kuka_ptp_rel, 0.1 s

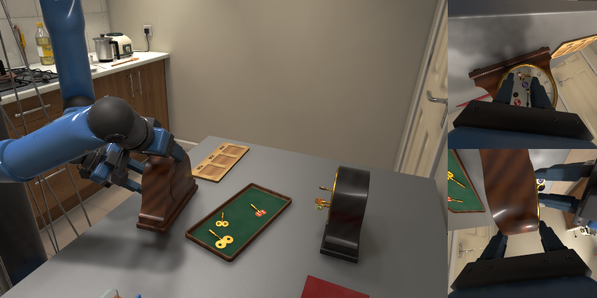R joints -17 17 98 50 -100 -65, 484 81 156, -10 76 -64, -99 -13 0, 65. L joints -51 -5 108 -54 -93 36, 434 65 72, 68 45 -58, -10 84 53, 36. Torso joints 717. Base. Camera 891 -471 493, -38 82 -44, 91 42 0

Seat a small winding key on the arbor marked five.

R: GRIP(57.4)
L: PTP_REL {A1 -0.13, A2 -0.10, A3 0.12, A4 -0.02, A5 -0.11, A6 0.06}
L: GRIP(43.7)
